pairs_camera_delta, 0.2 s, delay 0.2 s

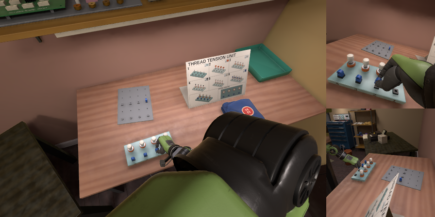R -27 209 775, -37 53 76, -23 -85 47, 0, tips 17 37 124, 18 55 125, 6 45 62, -10 43 55. Base. Head -40 57. Camera 836, 0 -54 -84

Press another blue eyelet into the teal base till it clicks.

position x=+4 y=+5 z=+11 rotation rx=+0.1 ry=+0.1 rz=+0.0 thumb thumb_x=+2 thumb_y=+16 thumb_z=-5 index index_x=+1 index_y=-15 index_z=-6 middle middle_x=+0 middle_y=+0 middle_z=+0 ring ring_x=+0 ring_y=+0 ring_z=+0 | base forward=+0 left=+0 turn_left=+0.0 | head pan=+0.0 tilt=+0.1
